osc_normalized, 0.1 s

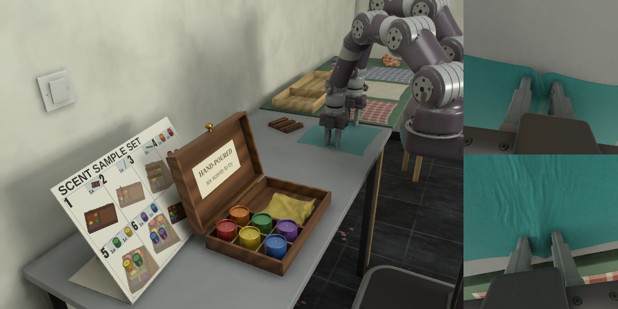R 392 -335 13, 0 1 -100, 100 -5 0, 29. L 401 -106 13, 0 0 -100, 100 -5 0, 26. Base. Camera 14 1201 650, 49 -75 -45, -85 -52 -6

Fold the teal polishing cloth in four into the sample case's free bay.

[-0.003, -0.004, 0.000, 0.008, 0.006, -0.001, 0.60, 0.000, 0.000, 0.000, 0.000, 0.000, 0.000, 0.57, 0.000, 0.000, 0.000]
